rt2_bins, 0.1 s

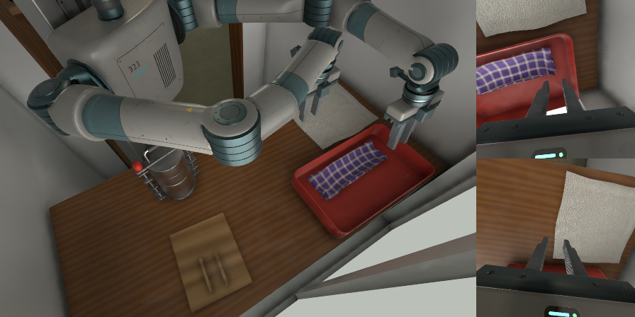R 563 196 901, 5 6 -100, 52 85 8, 36. L 837 210 910, 22 0 -98, 56 82 12, 30. Base. Camera 644 -383 1527, -28 44 -86, 87 49 -3

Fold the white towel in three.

0 125 135 125 128 128 128 183 127 128 128 128 128 128 195 128 128 128
